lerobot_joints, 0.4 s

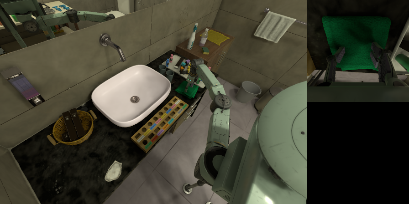R joints 81 95 -93 43 -84 91 -38, 580 -596 30, 0 0 -100, 0 -100 0, 72. Torso joints 618. Base. Camera 377 284 864, 32 -53 -78, -80 -59 7
{"j1.pos": 80.9, "j2.pos": 94.7, "j3.pos": -93.3, "j4.pos": 43.3, "j5.pos": -84.3, "j6.pos": 91.3, "j7.pos": -37.5, "grip.pos": 60, "t1.pos": 618.0, "forward.pos": 0.0, "left.pos": 0.0, "turn_left.pos": 0.0}

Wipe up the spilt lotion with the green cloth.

{"j1.pos": 81.1, "j2.pos": 94.6, "j3.pos": -93.3, "j4.pos": 43.7, "j5.pos": -84.4, "j6.pos": 91.1, "j7.pos": -37.3, "grip.pos": 52, "t1.pos": 617.8, "forward.pos": 0.0, "left.pos": -0.1, "turn_left.pos": 0.0}
